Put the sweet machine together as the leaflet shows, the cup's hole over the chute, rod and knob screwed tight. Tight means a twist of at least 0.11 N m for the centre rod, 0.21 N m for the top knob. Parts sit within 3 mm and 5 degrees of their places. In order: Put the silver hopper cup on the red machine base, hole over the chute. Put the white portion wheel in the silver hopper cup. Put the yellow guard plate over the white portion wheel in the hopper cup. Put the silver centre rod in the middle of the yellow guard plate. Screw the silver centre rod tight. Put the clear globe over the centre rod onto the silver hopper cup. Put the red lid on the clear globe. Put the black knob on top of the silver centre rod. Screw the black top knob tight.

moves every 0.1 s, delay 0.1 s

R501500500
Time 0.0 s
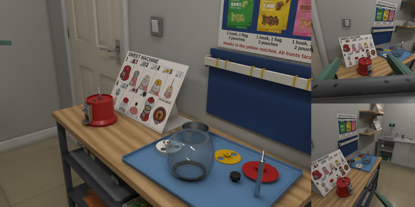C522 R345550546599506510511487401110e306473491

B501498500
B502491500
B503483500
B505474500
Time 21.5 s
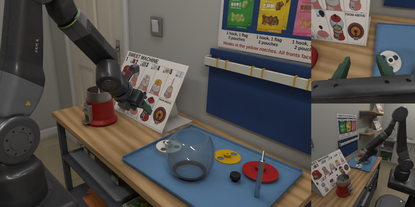C522 R487603493542573555580499441061e430477432

R511506485501512501500e508502500
R514508481500515501500e509502504
R517511478500517501500e511504507
R519514477500518501500
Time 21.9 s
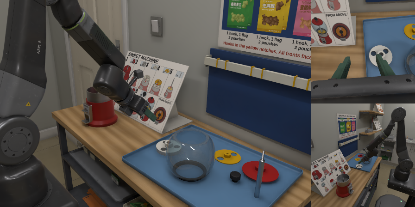C522 R494607485552573545565500424061e435479433

R519517480499517501500
R517519487499514501500
R512517492499509501500
R505509497
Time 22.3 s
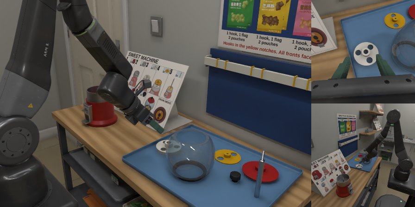C522 R501614478559574532547500412061e441482438

R501501499499501500500
hold
hold
hold
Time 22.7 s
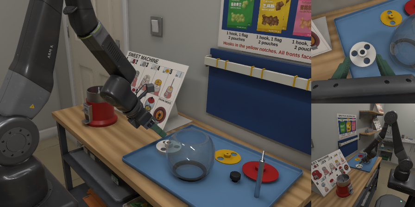C522 R503616477560575529544500410061e443483440

hold
hold
R499500500
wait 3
R506509504501500500500
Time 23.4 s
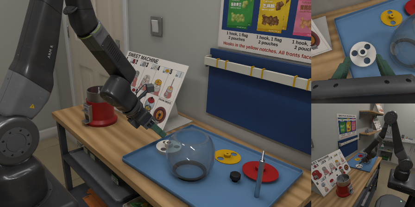C522 R502616478560575529544500410061e443483440

R513518508
R517525510
R517527510
R514524507
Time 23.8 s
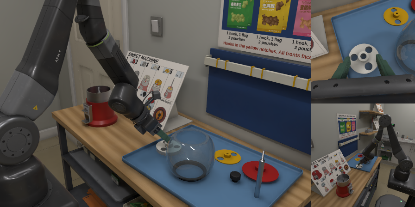C522 R508625481560575529544500410061e450489448

R510516505
R504507502
R500502500
hold
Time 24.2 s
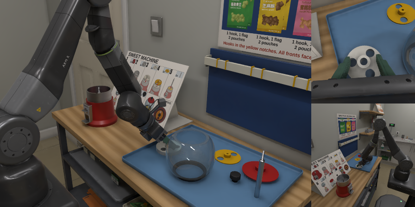C522 R512631483560575529544500410061e456496455

R500499499
R500499499500500499460
R500499499500500499460
R499499500500500500460
